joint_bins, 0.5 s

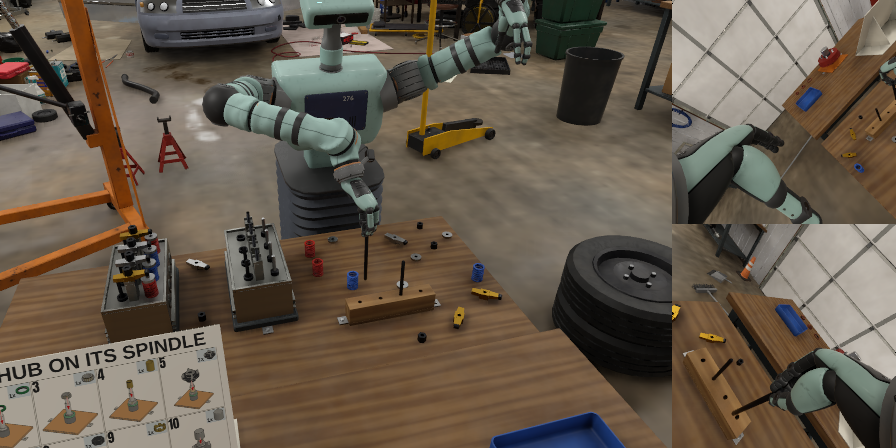R joints 108 47 -90 86 -123 66 -140, 627 -64 229, 1 0 -100, 98 22 1, 0, tips 13 34 105, 20 46 106, 5 44 105. L joints 128 88 -66 92 142 -125 79, 459 319 535, 0 0 -100, -100 0 0, 81, tips 13 10 103, 18 -89 104, 3 -90 105. Torso joints 215. Base. Camera 1517 -355 834, -82 21 -53, 25 97 -1

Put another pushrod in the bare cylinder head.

146 198 125 197 126 154 141 0 128 128 128 128 128 128 128 128 128 128 128 128 128 128 128 127 255 128 128 128 128 128 128 128 128 128 128 128 128 128
